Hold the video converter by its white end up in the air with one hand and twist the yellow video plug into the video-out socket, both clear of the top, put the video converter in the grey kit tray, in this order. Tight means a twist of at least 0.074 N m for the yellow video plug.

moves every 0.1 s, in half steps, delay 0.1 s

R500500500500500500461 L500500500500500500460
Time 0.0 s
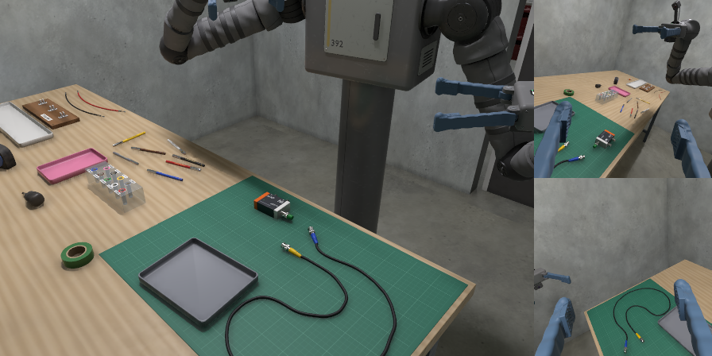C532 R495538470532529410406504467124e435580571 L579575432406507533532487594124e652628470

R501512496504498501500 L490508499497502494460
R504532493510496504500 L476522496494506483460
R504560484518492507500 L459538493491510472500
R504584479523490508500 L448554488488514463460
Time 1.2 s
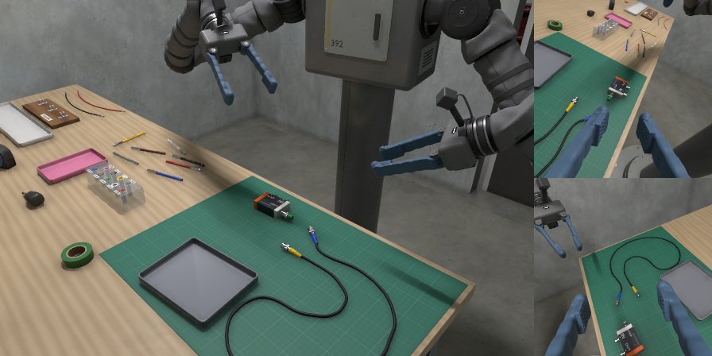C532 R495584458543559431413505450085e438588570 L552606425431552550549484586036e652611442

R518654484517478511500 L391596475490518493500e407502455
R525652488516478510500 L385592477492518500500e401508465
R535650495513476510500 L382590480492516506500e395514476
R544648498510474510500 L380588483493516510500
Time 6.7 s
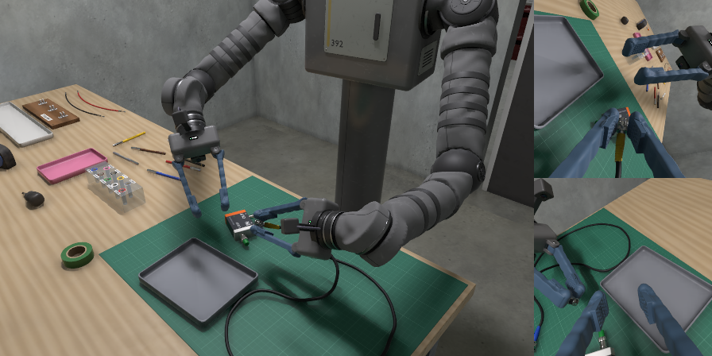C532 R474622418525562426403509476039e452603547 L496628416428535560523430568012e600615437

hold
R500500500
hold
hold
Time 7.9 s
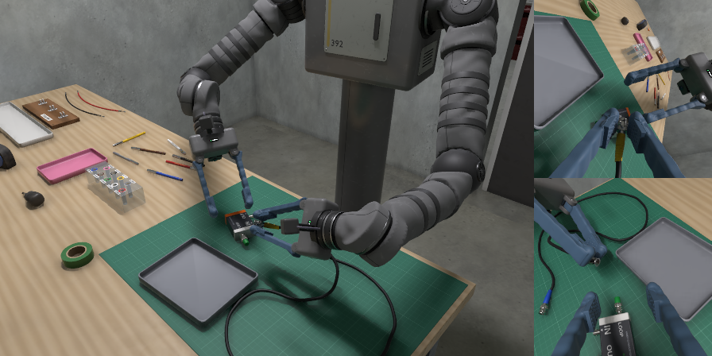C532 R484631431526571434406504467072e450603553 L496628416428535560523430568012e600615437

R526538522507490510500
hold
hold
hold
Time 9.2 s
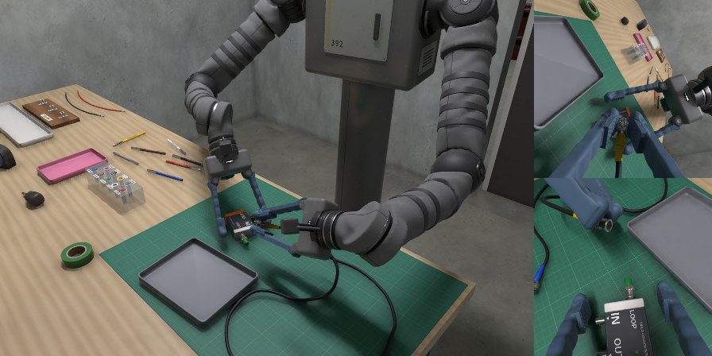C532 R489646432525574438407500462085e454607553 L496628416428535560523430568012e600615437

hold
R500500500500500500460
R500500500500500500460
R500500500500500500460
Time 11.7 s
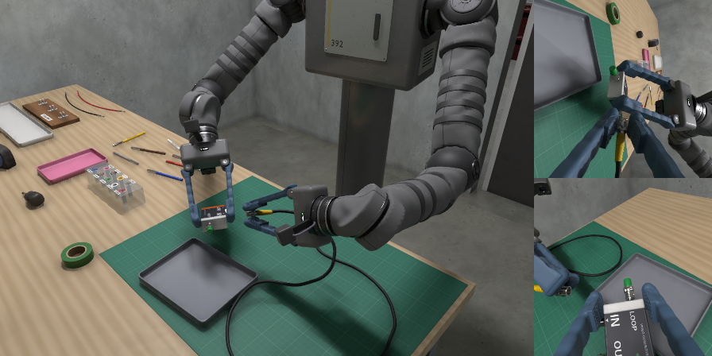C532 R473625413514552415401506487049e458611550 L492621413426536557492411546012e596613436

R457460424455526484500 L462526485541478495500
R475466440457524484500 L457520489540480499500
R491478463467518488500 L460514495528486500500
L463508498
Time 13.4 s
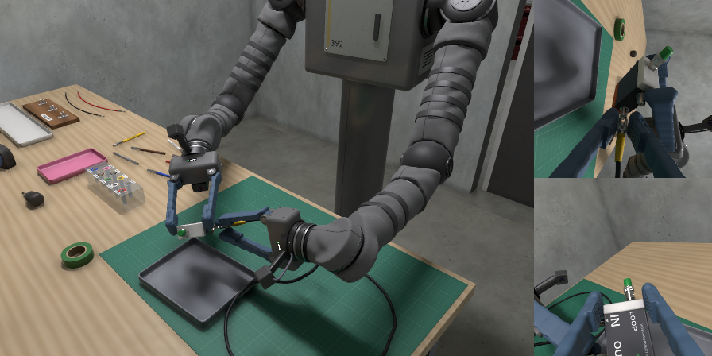C532 R467618400503524403401515501049e473621544 L479626410420523556484403518012e584611440

L486502500
L486502500
L486502500494502500500
L492500500489502500500
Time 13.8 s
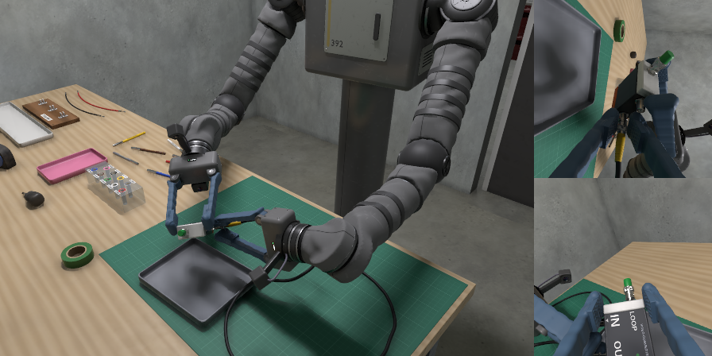C532 R466618400503524403401515501049e473621544 L477626411420523556484403518012e582610439

L493500499486502500500
L494500500483502500500
L497500500483502500500
L497500500480502500500
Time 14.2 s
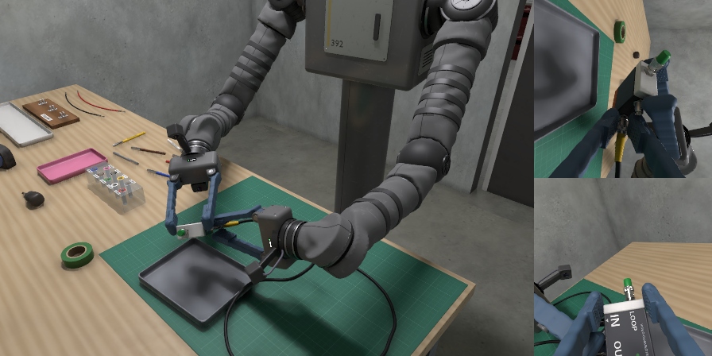C532 R466618400503524403401515500049e472620544 L476626410421528555484405526012e582609439

L499498501479502499500
L499498501480504500500
L499498501486502500500
L500500500492502500500
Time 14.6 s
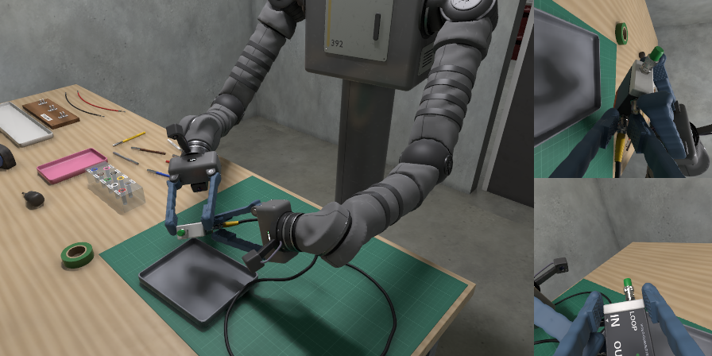C532 R466618400503524403401515500049e472620544 L476626411422534553485408536012e583610438

hold
hold
hold
R501504496511498500500 L497500500486502500500
R503510491523496500500 L496500501472504500500e503504503
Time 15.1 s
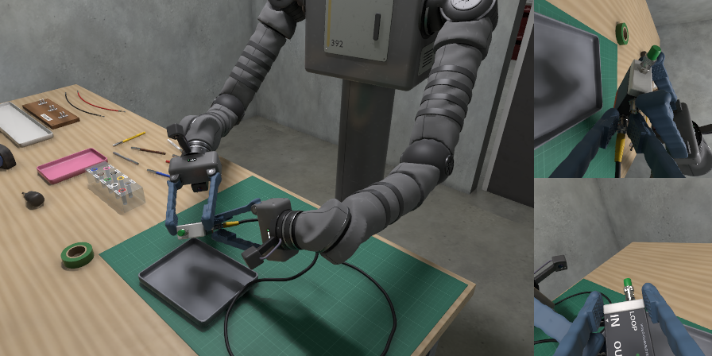C532 R466618400503524403401515500049e472621544 L476626411422535552485409538012e583610438

R503514489533496498500 L496498501460506501500e506506503
R504516490537496500500 L496498501455506501500
R504518490538496498500 L499498501455506501500
R506518491538496498500 L499498501455508501500
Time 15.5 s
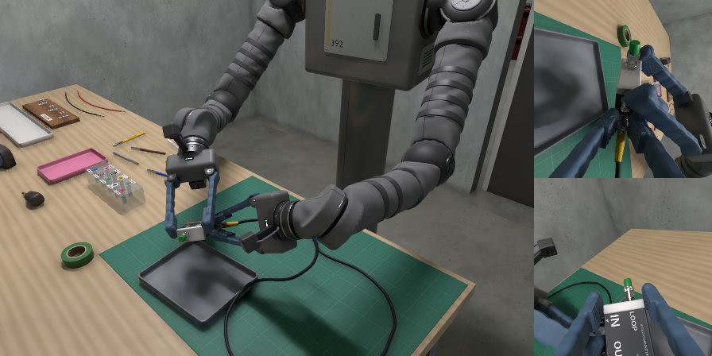C532 R467620399506540408401514500049e467613538 L476626411423545546486418556012e585611438

R504520493538496498500 L499498501455508501500
R504520493540496499500 L497498503455508501500
R504520493540496499500 L499498501455508501500
R506520494540496499500e477430444 L499496501455508501500
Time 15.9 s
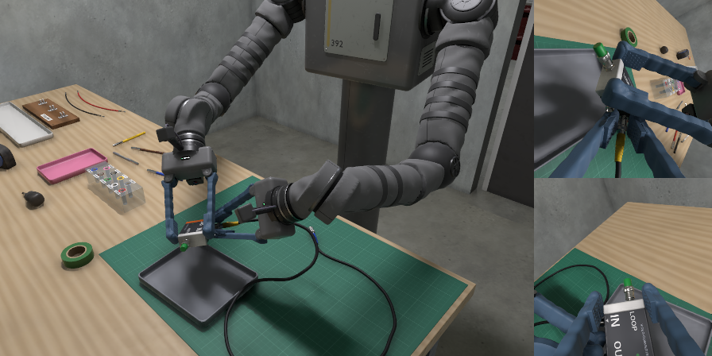C532 R467622397508555417401514500049e463607532 L476626411425554538488432573012e587612438

R504520496537496500500e477424444 L499498501455508501500e527498487
R504520499537496500500 L497498503455508501500e528496485
R504520499537496500500 L497498503455508501500e531492480
R503520500537496500500 L497498503455508501500e532490478
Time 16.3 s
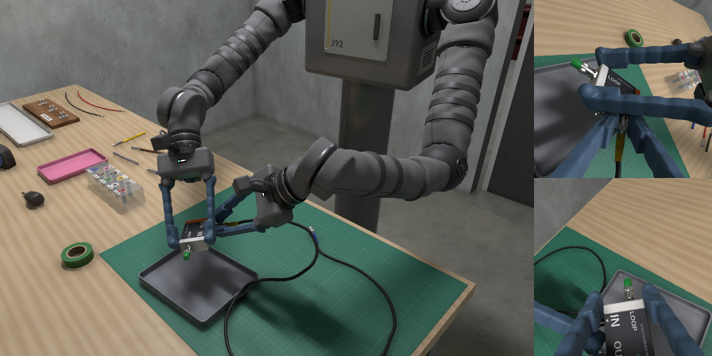C532 R468625396510571430401514500049e460596524 L476625411426562526491452587012e591612437

R503516500531498500500 L499498501463506500500
R503510500523498500500 L500498503475506500500
R501506501 L501498501
L504498501
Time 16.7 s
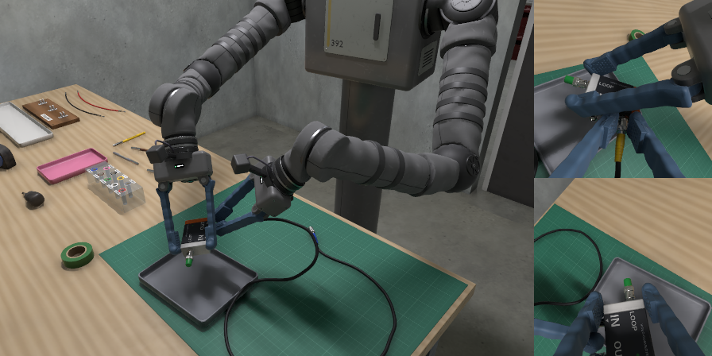C532 R468628396512581443401514500049e460587516 L476625411427567515493472596012e595611434

hold
hold
hold
L503500500500500500513
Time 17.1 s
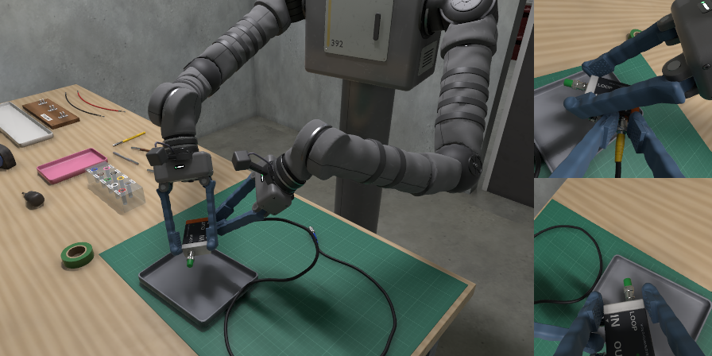C532 R468628396512583445401515501049e461586515 L476625411427567514495474596012e596611434

hold
hold
hold
hold
hold
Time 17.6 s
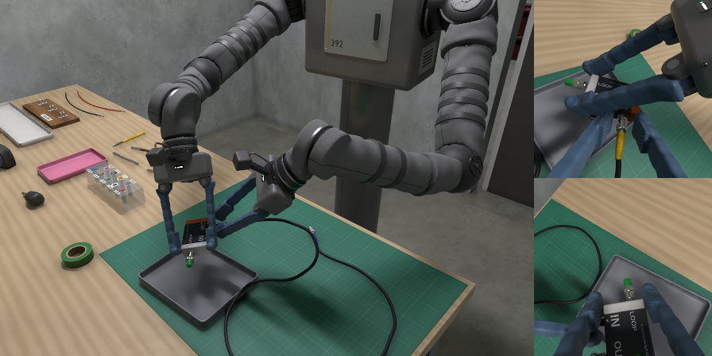C532 R468628396512583445401514501049e461586515 L477625411427567514495474596025e596611434

L500498500
L510488498
R499498501500502500500 L521474495
R493500502499514504500e493498507 L535458492
R486502500494526509500e486498514 L542446491500500500540
R480504500493536513500e482494516 L552432489500500500540
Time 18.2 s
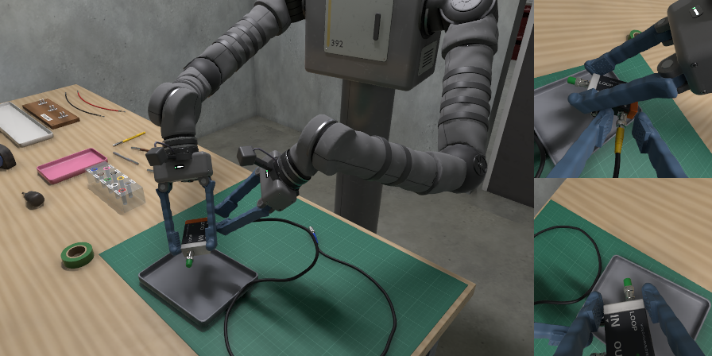C532 R468628396510583445401514502049e461586515 L479622411427567514495474596025e598610432

R477506500493542513500e482490513 L555420489500500500540
R477510503493542513500e487488507 L555418489500500500540
R476514505493544513500e490486502 L551424491500500500531
R477522503493542513500e497488494 L542438494
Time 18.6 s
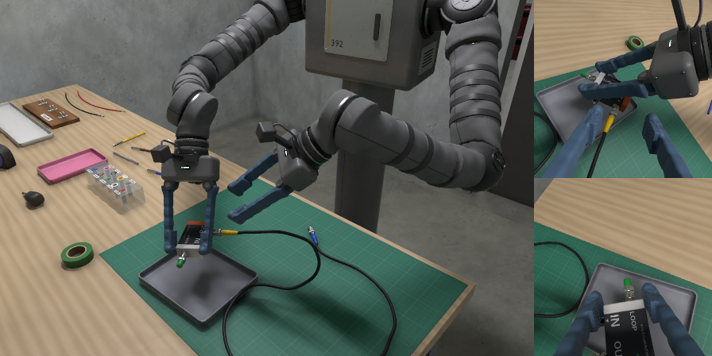C532 R464629397493581442403508522049e458585517 L487611409427567513494474597064e604606428

R479530502493542513500e498470484 L534448494
R484540502494540511500e500456475 L523468497
R486544503496534510500e501448470 L513482498
R489534503497524509500e502458475
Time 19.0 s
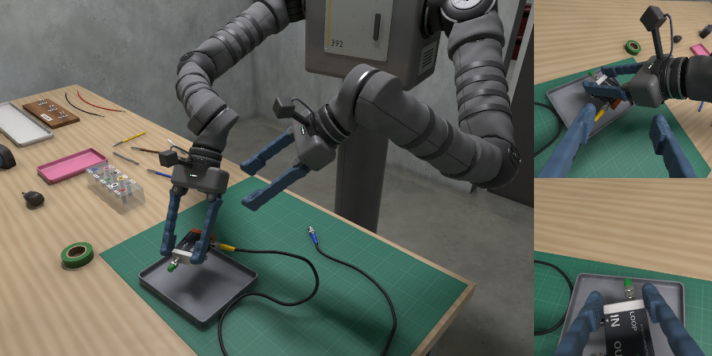C532 R461634397474577442410502544049e457581516 L493602408426567513494475597070e608603424

hold
hold
hold
hold
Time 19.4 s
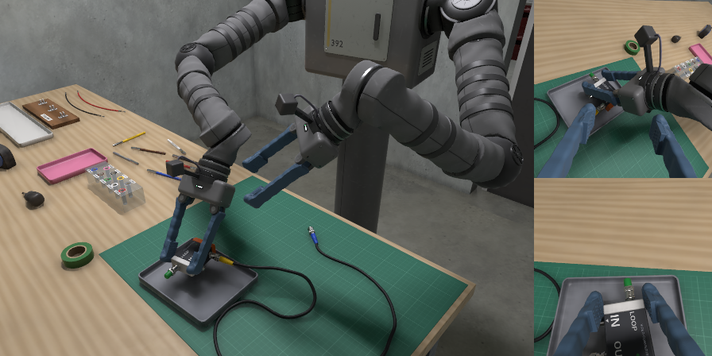C532 R460638397465575444415500553049e458576513 L494601408427567513494474596070e608602424

hold
R503516500e503498497
R503532500e504498493
R503540500e508498491
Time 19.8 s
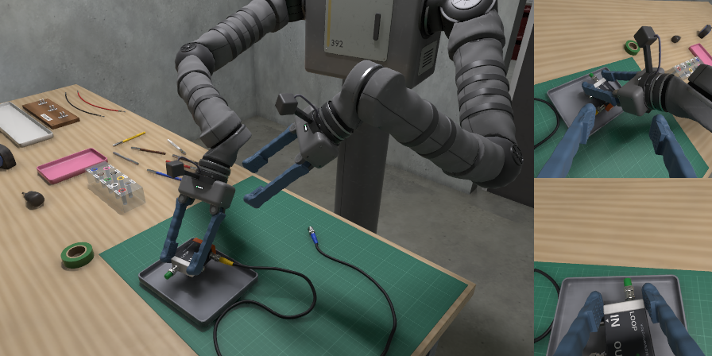C532 R460639397465575444415500553049e458576512 L494601408427567513494474596070e608602424

R501538499e507498493
R500528500e506496491
R500520500e503494494
Re501494496
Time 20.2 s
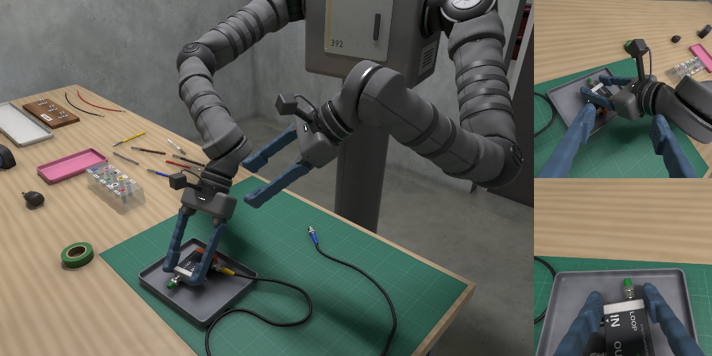C532 R460645397465575444415500553049e459576511 L494601408427567513494474596070e608602424

hold
R500504500501502499500
hold
hold
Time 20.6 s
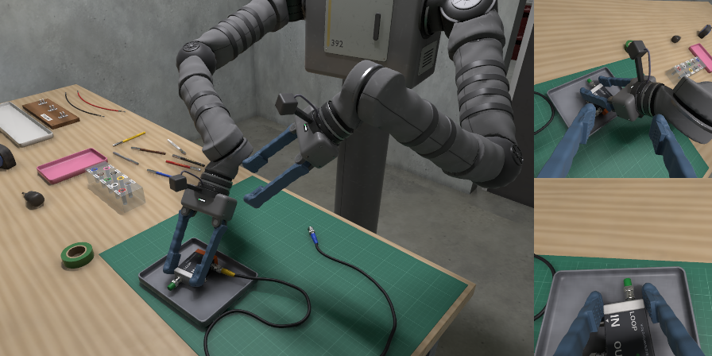C532 R460645397465576444415500553049e459575511 L494601408427567513494474596070e608602424

hold
R500504500500500500525
hold
hold
hold
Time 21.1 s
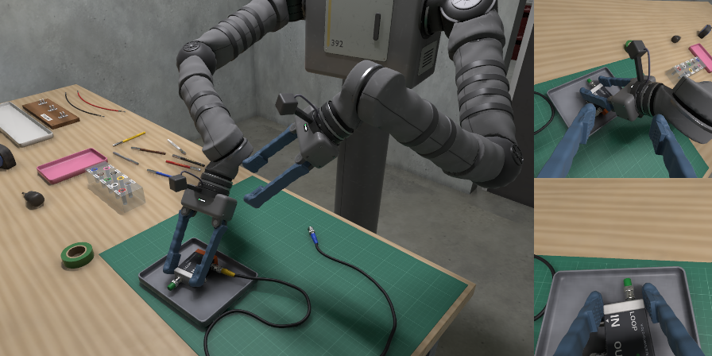C532 R460646397465576445415500553054e459575510 L494601408427567513494474596070e608602424

hold
hold
R500496500
R503482503e492478500
R504464507e484454499
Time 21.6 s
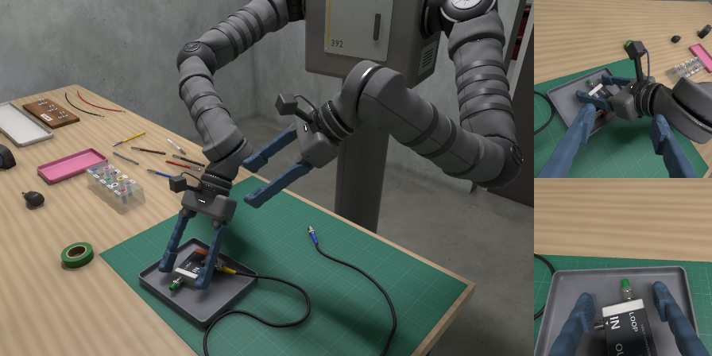C532 R460646397465576445415500553074e459575510 L494601408427567513494474596070e608602424

R507444513e477428497
R510428518500500500526e473418502
R514412525e470416510
R519400529
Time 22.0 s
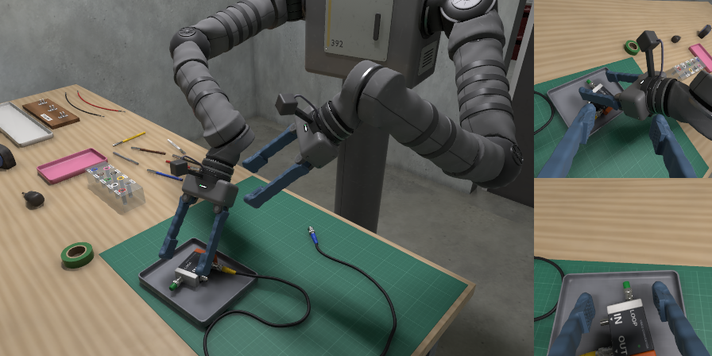C532 R462635399465575444415500553074e455563511 L494601408427567513494474596070e608602424

R520400534501500499500
R520408534
R519424529
R516440524
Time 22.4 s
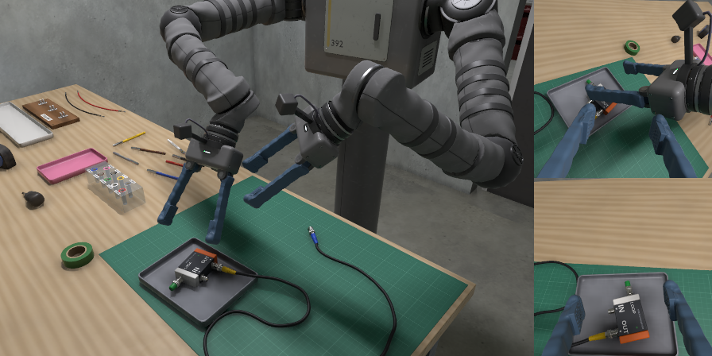C532 R464622404465575444415500553100e452555513 L494601408427566513494474596070e608602424

R512460517
hold
hold
hold
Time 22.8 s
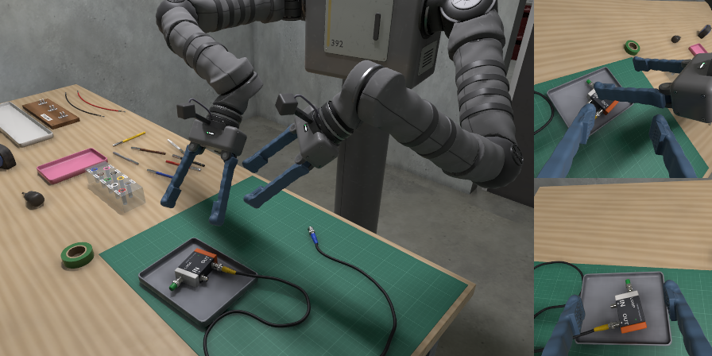C532 R466615407466576444415500553100e450550515 L494601408427567513494474596070e608602424

hold
hold
hold
hold
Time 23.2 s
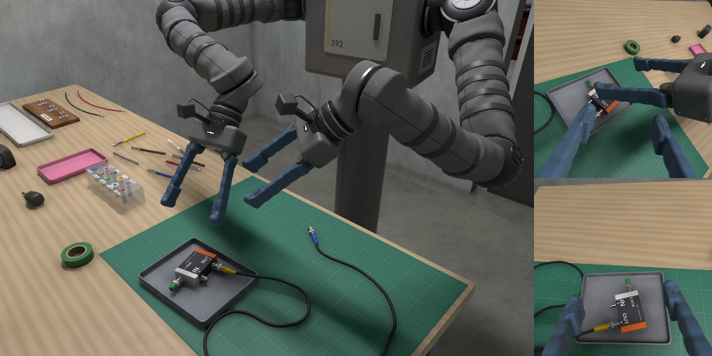C532 R466615407466576445415500553100e450549515 L494601408427567513494474596070e608602424

hold
hold
hold
hold
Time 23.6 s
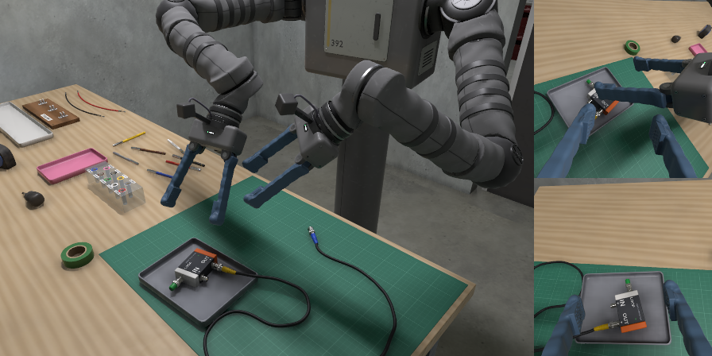C532 R466615407466576445415500553100e450549515 L494601408427567513494474596070e608602424

done
